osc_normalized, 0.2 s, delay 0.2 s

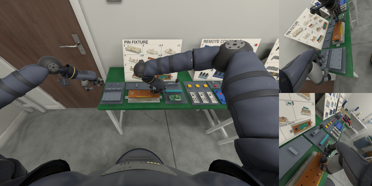R 511 -108 875, 0 0 -100, 16 -99 0, 31, tips 14 23 125, 24 70 125, 7 69 125, -10 41 65, -21 39 59. L 493 262 925, 0 -1 -100, -58 81 -1, 11, tips 18 -28 106, 17 -66 108, 7 -43 74, -10 -40 66, -21 -39 59. Base. Head 0 52. Camera 126 1 1347, 61 0 -79, 0 -100 0

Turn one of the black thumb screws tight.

[0.001, 0.001, -0.004, -0.001, 0.001, 0.491, 0.36, 0.000, 0.000, 0.000, 0.000, 0.000, 0.000, 0.000, 0.000, 0.000, 0.000, 0.000, 0.000, 0.000, 0.000, 0.000, 0.000, 0.000, 0.000, 0.000, 0.000, 0.000, 0.76, 0.000, 0.000, 0.000, 0.000, 0.000, 0.000, 0.000, 0.000, 0.000, 0.000, 0.000, 0.000, 0.000, 0.000, 0.000, 0.000, 0.000, 0.000, 0.000, 0.000]
